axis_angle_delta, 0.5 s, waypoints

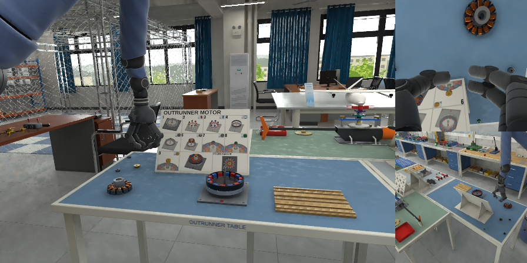R 416 -636 134, 0 0 -100, 59 81 0, 29, tips 0 -30 159, 15 21 160, -15 22 160. Base. Camera -655 -635 441, 95 -20 -23, -21 -98 -4

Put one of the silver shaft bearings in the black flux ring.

position: 0.0 0.1 0.1; rotation: -0.76 0.65 0.09 0.2; gripper: 2.0; thumb: 0.0 0.6 0.0; index: 0.0 -0.1 0.0; middle: 0.0 -0.2 0.0
base: -1.2 10.7 9.0
